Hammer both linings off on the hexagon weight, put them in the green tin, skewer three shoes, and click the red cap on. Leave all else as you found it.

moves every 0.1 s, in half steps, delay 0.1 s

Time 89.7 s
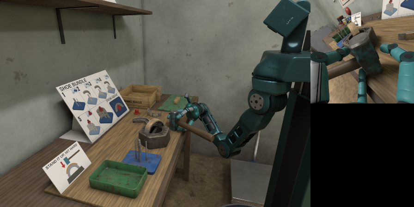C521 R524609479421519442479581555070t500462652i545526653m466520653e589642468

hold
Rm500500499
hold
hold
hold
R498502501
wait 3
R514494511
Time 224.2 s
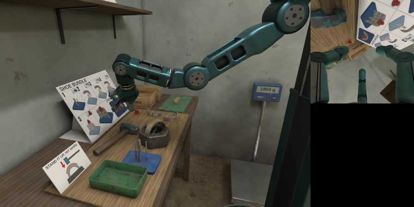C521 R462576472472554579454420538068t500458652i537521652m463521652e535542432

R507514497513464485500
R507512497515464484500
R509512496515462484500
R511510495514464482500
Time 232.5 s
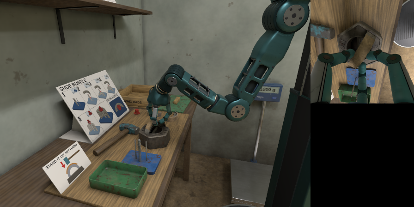C521 R499596452491599509567513427025t500473652i516509649m485509649e575573432

R500476500i493495496m507495496
R500474500i494494496m507495496
R500476500i494494496m507495496
R500480500i494494497m506494497
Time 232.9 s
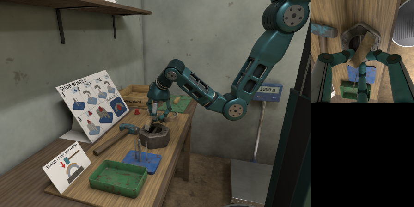C521 R499591452491599509567513427025t500473652i516509649m485509649e572572432

Ri494494497m506494497
Ri494494497m506494497
Ri494494496m506494496
Ri494493496m506494496
R495500513i494493496m506494496
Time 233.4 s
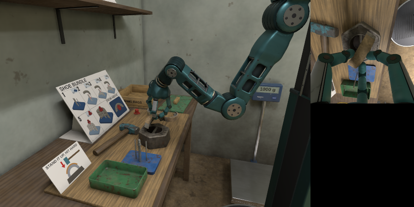C521 R499589452491599509567513427025t500473652i516509649m485509650e571571432

R486498536503498501500i495493496m506494496
R475498559504496505500i495493496m505494496
R467498576505496506500i495493497m505493497
R464500586505496506500i495493497m505493497
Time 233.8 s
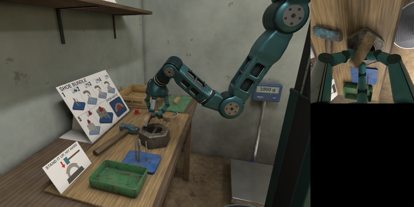C521 R497589459490599510568515428025t500472652i515509649m485508649e569570434

R465504588506496508500i496493497m505493497
R466510585509496509500i495493497m505493497
R466518583510496511500i496492497m505493497
R466526583513496514500i496492497m505493497
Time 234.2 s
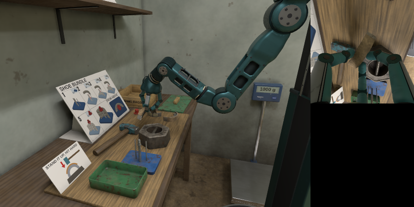C521 R489590478485598514569521431025t500473652i516509649m485509649e566568441

R468534582514496515500i496492497m505493497
R474538575515496517500i496492497m505493497
R480538561516496519500i496492497m505493497
R488536539518496518500i496492497m504493497
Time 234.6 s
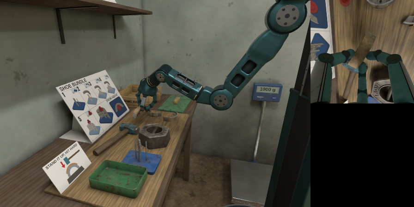C521 R482596495475594522569534436025t500473652i516509649m485509650e567568447

R495530518517498516500i496492497m504492497
R502526504514500515500i496492497m504492497
R505524497511500514500i497492497m504492497
R506524495513500514500i497492497m504492497
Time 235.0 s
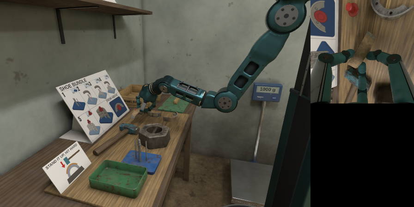C521 R480603501464588532565548441025t500473652i516509649m485509650e572570445

R506522495513500514500i497492497m504492497
R506522495513500514500i497492497m504492497
R506522495511500514500i497492497m504492497
R505524493511500513500i497492497m503492497
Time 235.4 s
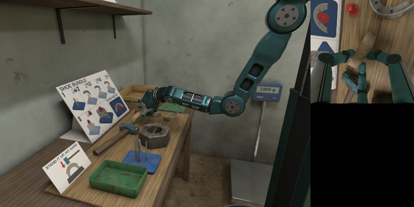C521 R481608501456580540559560446025t500473652i516509649m485509650e578573442

R504524494i497492498m503492497
R501520497504500503500t500516494i498492498m503492497
Ri498492498m503492497
R500502500i497491497m503492497
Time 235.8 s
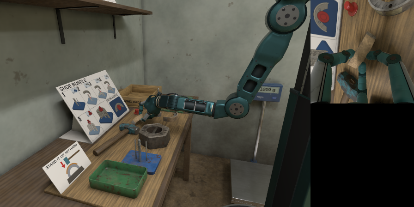C521 R482613500451575544556566449025t500473652i516509649m485509650e581574440

Ri497491497m503492497
Ri497491497m503492497
R500500500t500509497i498495499m501496499
R498500501t500501500i500499500m500499500
Rt500499500i501500500m499500500
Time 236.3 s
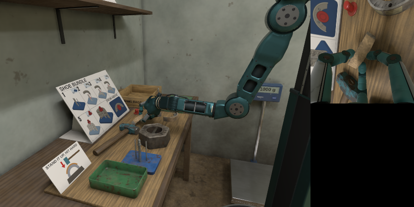C521 R482613500451575544556566450026t500472653i516509649m485509650e581574440

Rt500499500i501501500m499501500
Rt500499499i502501500m498501500
Rt500499499i503502500m497502500
R501500497t500493499i511506501m488507501
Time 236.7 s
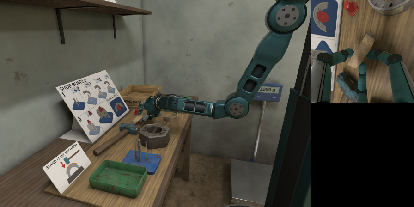C521 R481613500451575544556566450030t500469653i518510650m483510650e580574441

Rt500487500i516509502m482510502
R504500498t500484500i519511502m480511502
Rt500484500i518511501m482511501
R502500499t500484500i517510501m483510501
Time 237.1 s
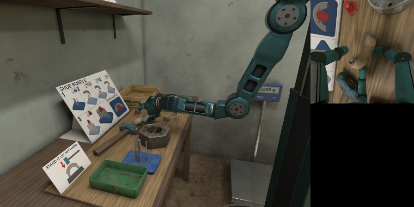C521 R482613499451575544556566450068t500455652i535520652m465520652e581574440

R501500497t500483500i517510500m483510500
R501502497t500483500i516509500m484509500
Rt500490500
R500502500
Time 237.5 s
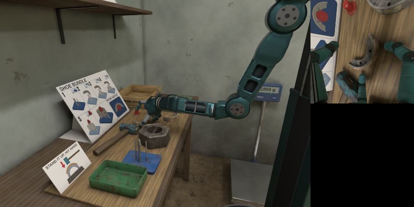C521 R482613499451575544556566450113t500433653i555532653m444532653e581574440

R500502500
R502504499i501501500m498501500
hold
R502506499m497502500
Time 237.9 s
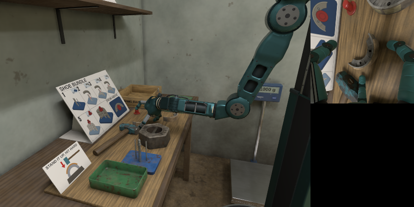C521 R482613499451575544555566450118t500432653i558534652m442533653e581574440

Ri502501500
R502508499
R500508500m496502499
R498508501i503502500
hold
Rm495503500
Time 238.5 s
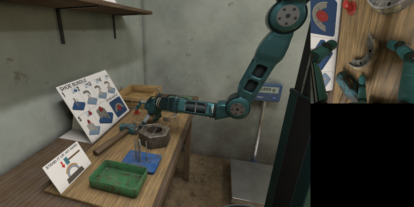C521 R482613499451575544555566450118t500432653i558534652m442533653e581574440

R497506504
Ri503502500
R495506504m495503499
R495506504
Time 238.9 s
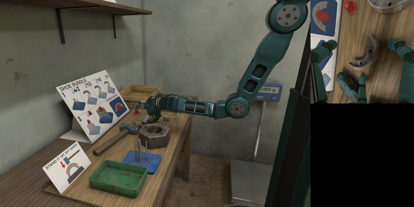C521 R482613499451575544556566450120t500432653i559534653m441534653e580574440

R495506504
R496504506
R496504506
R495498507500500500500
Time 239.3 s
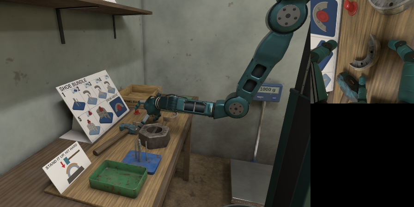C521 R481613500451575544556566449122t500432653i561535653m439535652e580574441

R495488507499500498500
R491478509496502497500i499500500m499500500
R488472512493502495500i498499500m502499501
R485476516491502491500m503498501
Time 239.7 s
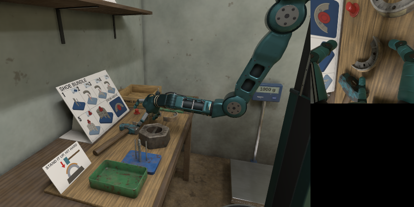C521 R480611501452577543556564448125t500432653i561535653m437536652e578573442

R482486518490502489500
R484496512490500489500m502499500
hold
R498498501499500498500
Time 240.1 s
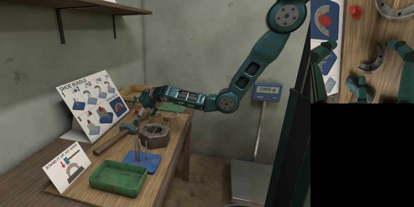C521 R477608504458583538560556444121t500431653i560535653m440535653e572570445

hold
R500498500
R497504504500502500500
R493510508500506500500
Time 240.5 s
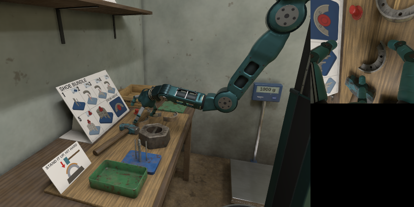C521 R476608504459583538561556443121t500431653i560535653m441534653e571570446

R489514510503506501500
R488518508503506501500
R492520506
R489514510
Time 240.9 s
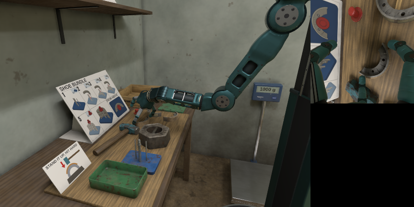C521 R475611506460583540558556441121t500431653i560535653m441534653e568568446

R486508513
R485502516
R484500517
R484500517
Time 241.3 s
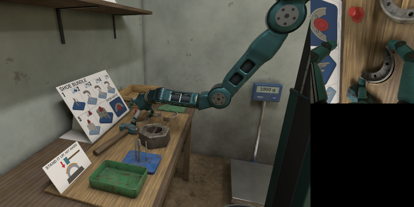C521 R472613509460583540558556441121t500431653i560535653m440534653e565566448

R486496513
R496490506
R504478498
R508464494
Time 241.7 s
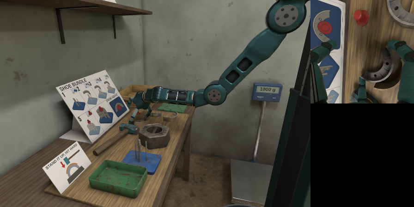C521 R469612512461583540558556441121t500431653i560535653m440534652e562564450

R507460492
R504478494
hold
hold
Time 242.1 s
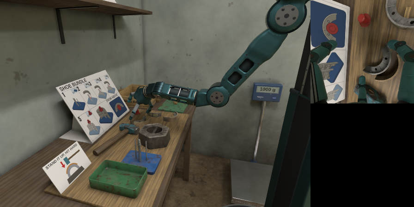C521 R471605510460582540558557441121t500431653i560535653m440534652e564565449

hold
R505498496494508501500t500504500i496498500m504498500
R507496492488518499500t500510500i491495500m509495500
R509496491488520499500t500511500i490494500m510494500
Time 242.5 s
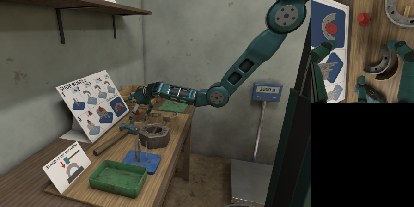C521 R471605510461583540556555439119t500432653i559534653m441534652e564565449

R508498489488520499500t500508500i490494500m510494500
R510498489486522498500t500505500i490494500m510494500
R509496491486522498500t500504500i490494500m510494500
R509496491487522500500t500505500i490494500m510494500
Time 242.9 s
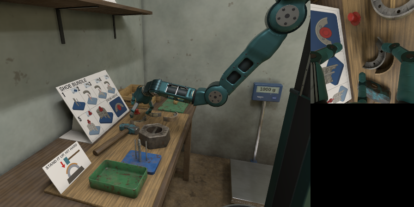C521 R473605508468587537546549426093t500444653i547527652m454527652e561564448

R509496491487522500500t500507500i490494500m510494500
R511498490486522498500t500509500i490494500m510494500
R509498491486522498500t500512500i489494500m510494500
R508500489486522498500t500512500i489494500m511494500
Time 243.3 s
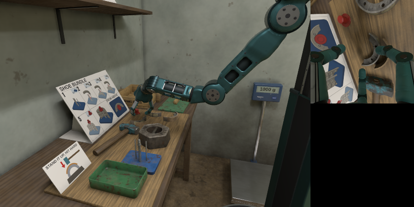C521 R475604506473590533535542416072t500450653i536521653m464521653e558562448

R509502491486520498500t500512500i489494500m511494500
R511502490488520499500t500513500i490494500m510494500
R511504490488522499500t500513500i495497500m505497500
R508506489486522498500t500506499i498499499
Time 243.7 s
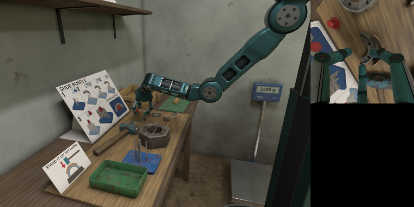C521 R478605504479594527520531407039t500468653i522513653m478513653e555560449

R509508491486522498500t500504499i493496498m507496498
R509510491487520500500t500503500i499499500m501499500
R509510491487520500500t500502500i499499500m502499499
R511508490486522498500t500505499i496497498m505497498
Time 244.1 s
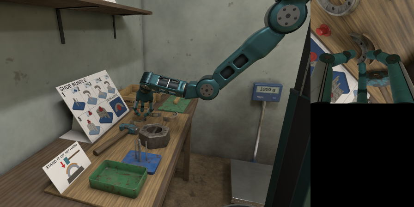C521 R480606501483596521504522402025t500476652i516509652m483510652e552557450

R511510490486522498500t500501500i501500500m499500500
R509510491487522500500t500503499i497498499m503499499
R510510493487520500500t500500501i503502502m496502502
R512510492486520498500i503502501m497502501
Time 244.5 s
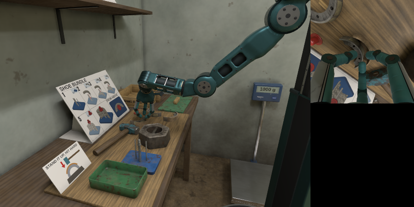C521 R482609499486598513488512401021t500479652i516509651m485509651e550555451

R509506491488518499500
R505504496493512499500
R502502499497504499500
hold
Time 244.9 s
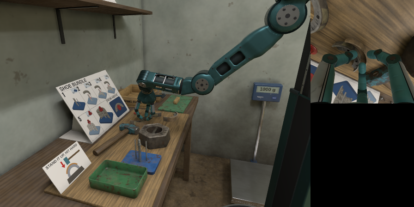C521 R484610497488599507476504403026t500479653i518511652m482510652e548552452

hold
R500506500500498500500
R500514500
R500520500501498502500
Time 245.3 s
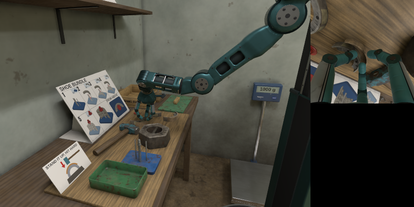C521 R484611497488599506477503403026t500479653i519511652m482511652e548552453

R500520500
R500518500
R500516500
R500514500
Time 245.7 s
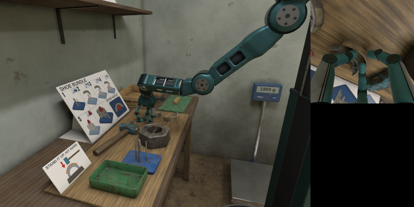C521 R484615497487599507477504403026t500479653i519511652m482511652e548553452

R500510500
hold
hold
R500500500
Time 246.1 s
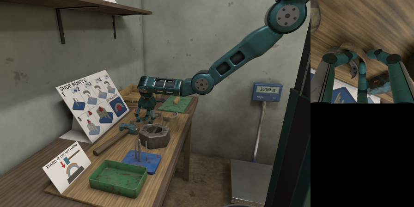C521 R484617498487599507477504403026t500479653i519511652m482511652e548552453

hold
Rt500503500i498499500m502499500
R500502500t500505500i493496500m504498500
Rt500505500i496498500
Rt500505500i496498500m504498500
Rt500505500i496498500m504498500
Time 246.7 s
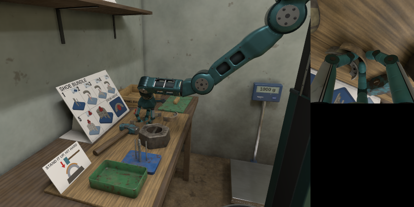C521 R484617498487599507477504403018t500483653i514508652m484509652e548552453

Rm504498500
Rt500503499i497498499m503498499
Rt500505497i493496496m506496496
Rt500508496i490494494m509495495
